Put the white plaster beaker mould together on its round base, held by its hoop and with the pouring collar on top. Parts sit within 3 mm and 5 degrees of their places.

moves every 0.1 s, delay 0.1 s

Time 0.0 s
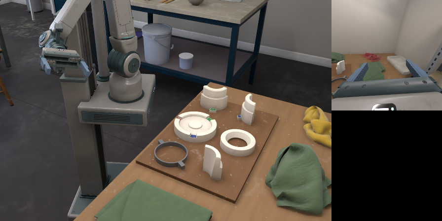C533 R424611474546508412417470453110e450550568

hold
B496500500
B485500500
B470500500
B456500500
B446500500
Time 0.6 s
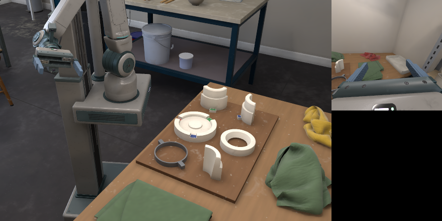C533 R416612475546508412417470454110e444550569

B441500500
B440500500
B444500500
B452500501
B464500501
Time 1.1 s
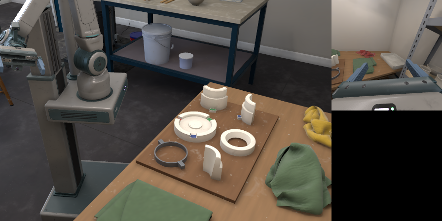C533 R385612477546508412417471453110e413550572

B478500500
hold
hold
hold
hold
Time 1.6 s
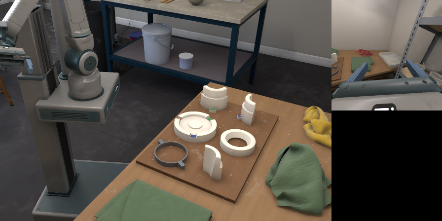C533 R378611478547508412417470453110e403550572

hold
hold
R507502502501497500500
R516504505503493501500
R529506510505487502500
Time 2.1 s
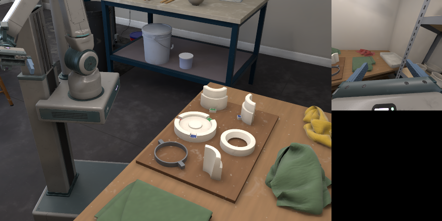C533 R380612479549509413418471451110e403550572

R541509514506481503500
R550512517507477504500
R554513519508475506496
R556513522508474507500
R555513522507474507497
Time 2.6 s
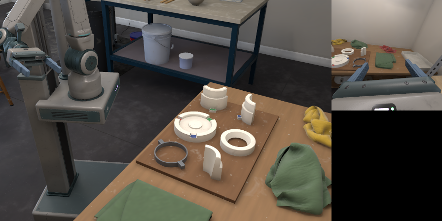C533 R404618487576523440445474421106e405550574

R554513521506473508500
R553513521506473509496
R552513522505474509500
R551513523503474509496
R550513522502473510500
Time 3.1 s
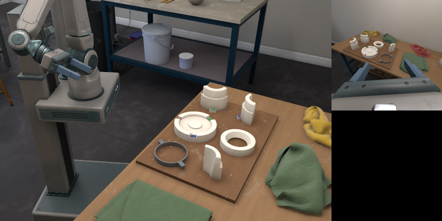C533 R433625498590541485493478403095e407550575

R549513521501473510496
R549513522500474510500
R548513523499474510497
R547513523498473510500
R545513523497473510496
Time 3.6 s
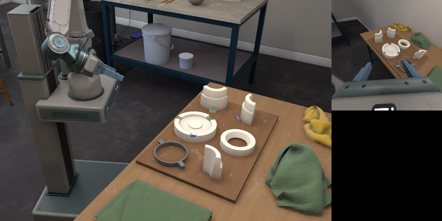C533 R460632510577557528545482412088e409550569

R544513524496473509500
R544513525495473509496
R544513524494474508500e510505472
R543513524493474507497e512507470
R541512524492473506500
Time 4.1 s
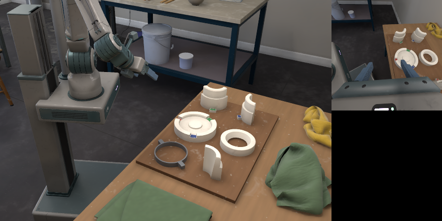C533 R484639523545572553584487447077e413552556

R542513525492473506496
R542513525491473505500
R541513525490473504496
R541513525490473502500
R542513525490473501497
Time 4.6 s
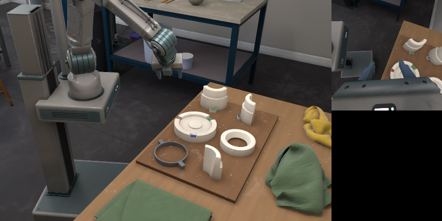C533 R507646537509584554600492497069e427559541

R542513524490472500500
R542513525490472500496
R543513525489472498500
R543514524490472497496
R543515523490473496500e546528508
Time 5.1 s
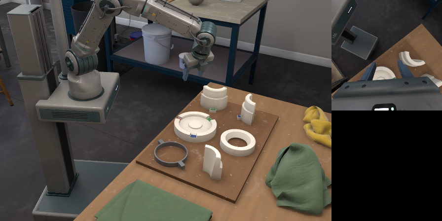C533 R530653550485592535587496549058e452570537

R543517522491473495496
R538517520492476495500
R530517517494480495500
R519514510496486496500
R510510504498491497500
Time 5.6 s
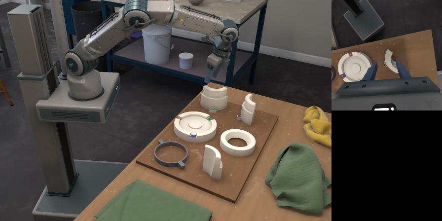C533 R549662561481597514558500582054e474584544

R504506501499495498500
hold
R500501500
R500500500
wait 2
R499506500
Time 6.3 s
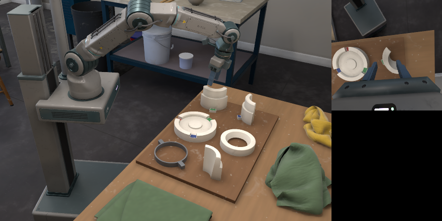C533 R551665561483598511553500585054e476586545

R499513500
R499524499
R498531499
R498529500
R498522501500501499486
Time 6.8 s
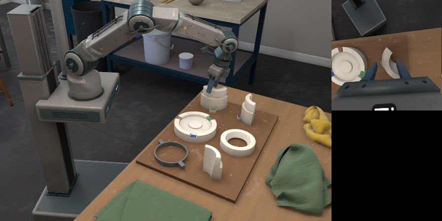C533 R550676561482598511553500585054e478589544

R499513501
R499506500
hold
R500500500
R500500500500500500460
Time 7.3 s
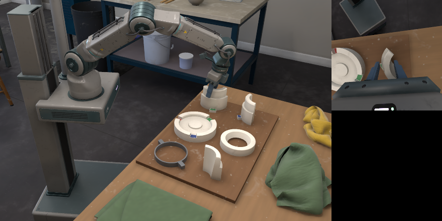C533 R550680561483598511554499584040e478590543

hold
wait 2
R500499500
R500496500
R500491500
R500482500e496495499
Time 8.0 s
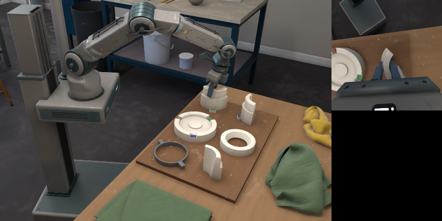C533 R550680561483598511553500584020e478590543

R500476500
R500475499
R500479500
R500487501
R500495500
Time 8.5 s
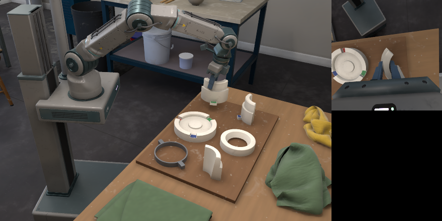C533 R550670561483598511554500584020e476587544

hold
hold
R499499498500496500500
R499498495500491500500
R498498490500485500500
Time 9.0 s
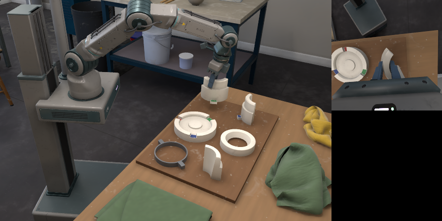C533 R550669561482598510550500587020e476586544

R496498486500478500500
R495498483500473500500
R496497482500471500500
R496497481500470500500e498503490
R496497480500469500500
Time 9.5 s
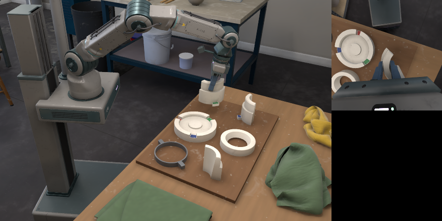C533 R548668553480598502507500600020e475587542

R496498481500469500500
R496497482500469500500
R496497481500469500500
R497498480500470500500
R497498481500470500500
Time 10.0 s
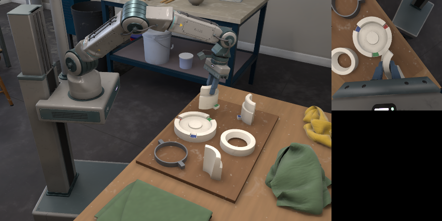C533 R546667542482598490451500587020e472587537

R497498482500469500500e490498487
R497498482500469500500
R497499481501470500500
R497499482501470501500
R497499482500469501500
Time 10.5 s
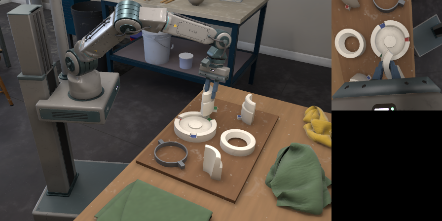C533 R544667532490598482412500547020e467585531

R498499482500469500500
R497500483500470500500e485499484
R497502484500473500500
R498504486500477500500
R499504491501486500500
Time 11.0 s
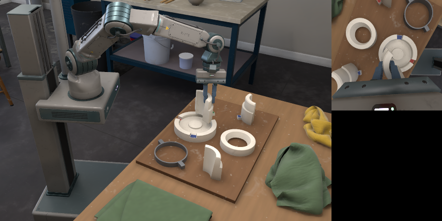C533 R543668523501598479400500495020e460585523

R499504497501494500500
R499503500
hold
R500499500
hold
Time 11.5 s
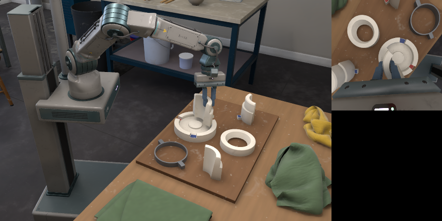C533 R543670521503598479401500486020e458585521

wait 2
R499500501
R499501501
R499502500
R499503500
R499504500
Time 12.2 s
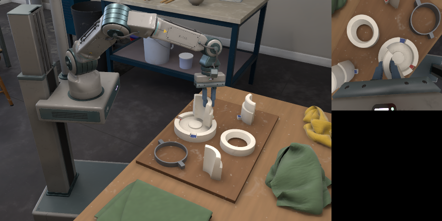C533 R543671521503598479401500486020e458586521

R499504500
R499504500500499501500
R499506500
R500499500500500500500
hold
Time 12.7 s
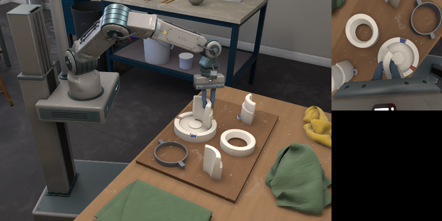C533 R542672521503598479401500486020e458586520

hold
R500499500500500501500
hold
hold
hold
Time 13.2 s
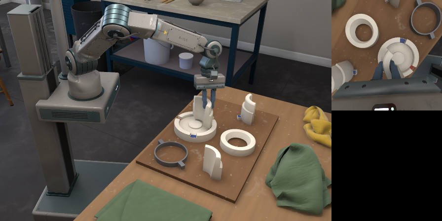C533 R542672521502598479401499486020e458586521

R499498501
R499497501
R500496501501500501500
R500496501501500503500
R500499501
R500501501
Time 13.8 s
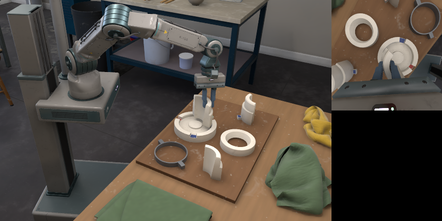C533 R542671522501598480401498486020e459586521

R499502500
R499504500
R499505499
R499504500
R499504500
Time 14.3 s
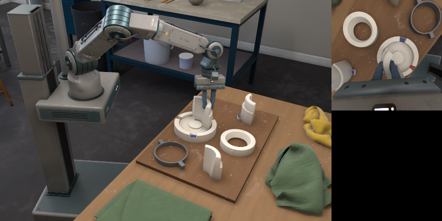C533 R542674522500598480401497486020e460587521

R499504500
R500503500
hold
hold
R500499500
hold
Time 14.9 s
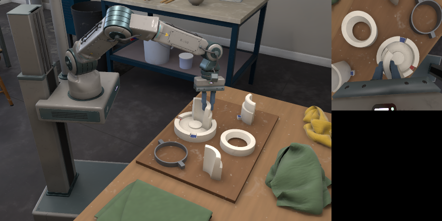C533 R542675522500598480401497486020e460587521

hold
hold
R500500500500500500515
hold
hold
hold
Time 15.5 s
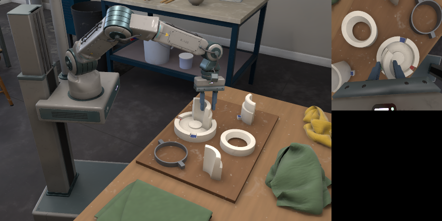C533 R542675522500598480401497486035e460587521

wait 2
R500495501
R500488501
R500476502498500500500
R502466502495499499500
R508464505491499498500
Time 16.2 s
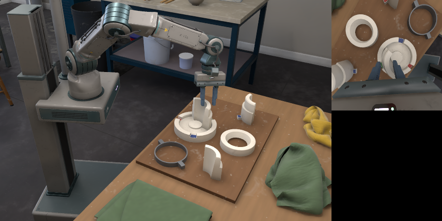C533 R542668522500598478401497486035e459585522

R513467507488499498505
R519475509488499498500
R524483511488499498508e519503519
R531491512487499498500
R537498515486499497505
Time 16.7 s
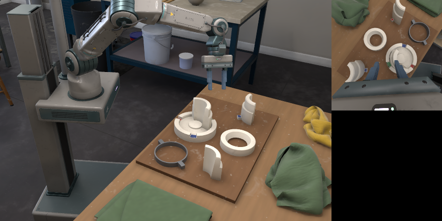C533 R552654526504591458401498484044e463580533

R541505517484499496500
R544510518483499496505
R546514518482499496500
R546516517481498495505e540539537
R541518514483498496500e534541534
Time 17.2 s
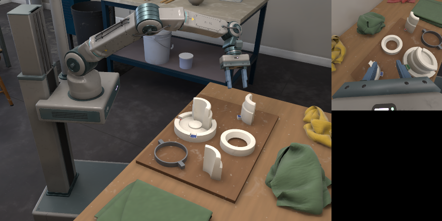C533 R575658536511574433401499483059e483593550

R533519509486499496500e527538530
R520515504490499497500e516526519
R509510500494499498500
R503504497
R501502498499500500500
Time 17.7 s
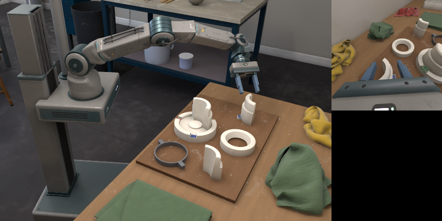C533 R587665539515559421402500481059e495609563

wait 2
R500500500
hold
R500501500
R500505499
R501510497
R502518493500499500500
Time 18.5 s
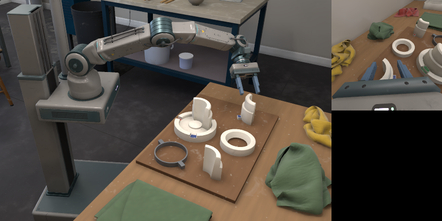C533 R587666539515559420402500482059e496610563

R502523491
R501522492500499500500
R501516495500499500486
R500509497
R500504498
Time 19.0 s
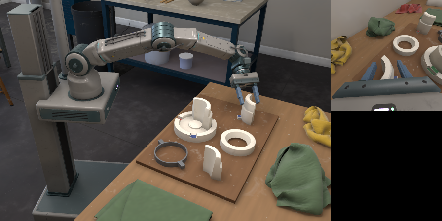C533 R588676535516559421402500480049e497614561

hold
hold
R500500500500500499460
R500500500500500499460
R500500500500500500476
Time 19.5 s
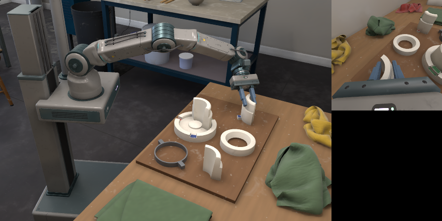C533 R588677535516559421402500480024e497614561

hold
R500498500
R500494500
R500487500
R500478500
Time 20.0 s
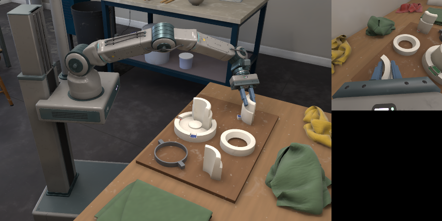C533 R588677535516559421402500480024e497614561

R500475500
R499476501e498492498
R499483501e498495498
hold
hold
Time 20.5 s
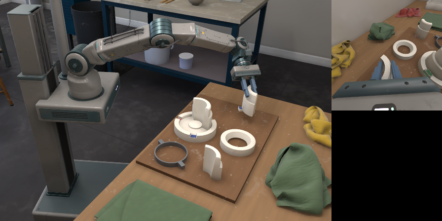C533 R588666535516559421402500480024e495610560

R500499500
hold
hold
R500493500
R500484500
R499471500500498500500
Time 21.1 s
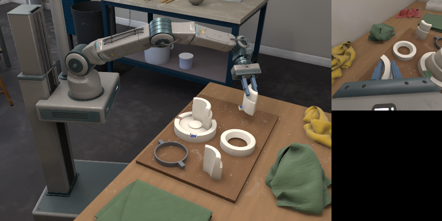C533 R588664535516558421402500480024e495609561

R499461500500496500500
R498455500500490500500
R497454499500484500500e473459483
R491456497500482500500e466456478
R485461495500481500500
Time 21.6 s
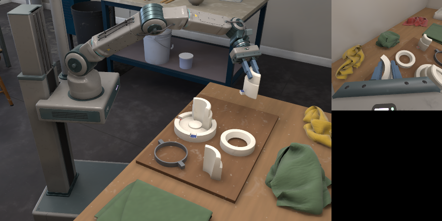C533 R587643534530558425407500463024e487595557

R477468494500481500500
R471475492500481500500
R466484490500481500500
R463493490500482500500
R461498489500482500500e445470492
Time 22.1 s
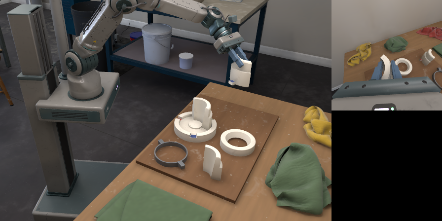C533 R573630530555558440426500433024e461572547

R462501488500481501500
R463503485500481501500
R464503484500481501500
R465504482500481500500
R468504479500482500500
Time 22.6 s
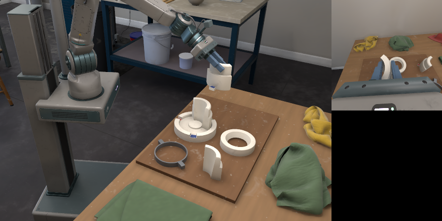C533 R553631523572558462454500411024e434558548

R475503479500484500500
R482502480500487500500e491496508
R484503480500488500500e495498504
R483510480500485501500e495503486
R481520477500483501500e494509470
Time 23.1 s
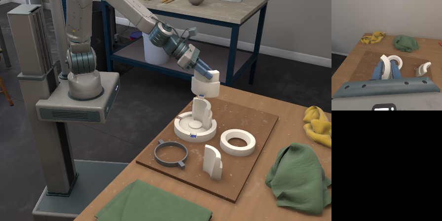C533 R541633512580558483480500402024e424554552

R485533480501484500500e497514459
R490542489500488500500e500519453
R494547497500493500500e500522452
R497548502e503524457
R499541504e509519472
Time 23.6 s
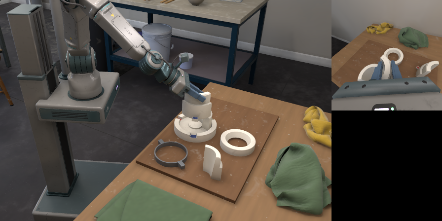C533 R534653505581558501501500400024e422562531

R500533505
R500521504
R499513502
R499507501
hold
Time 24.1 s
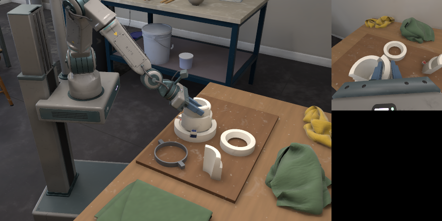C533 R534667506581558500501500400024e428568523

R500500501
hold
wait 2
R500500502501499500500
R499501505501499501500
R499501505501499501500
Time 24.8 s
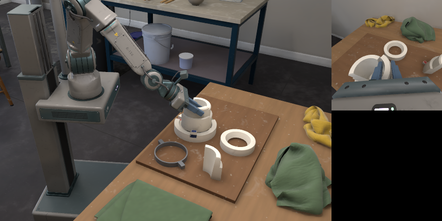C533 R535667507581558501501500400024e429569523

R500501505
R500503502
R500504501
R500505501e507500503
R500505501e509499505
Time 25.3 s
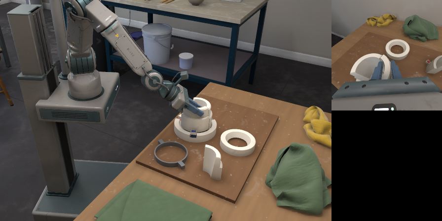C533 R535669509581559502502501400024e429569522

R500505501
R499504501
R499503500
hold
hold
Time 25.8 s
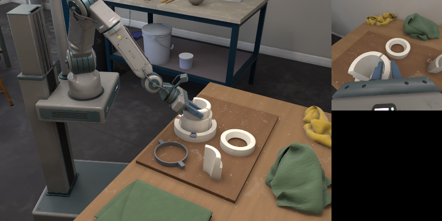C533 R535671509581559502502501400024e433569524

R500499500
hold
hold
hold
R500500500500500500515
hold
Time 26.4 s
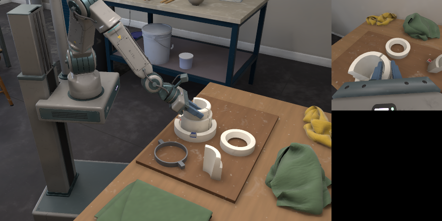C533 R535671509581559502502501400024e432569524

hold
hold
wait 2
R498495500
R496489500
R495484497500501500500
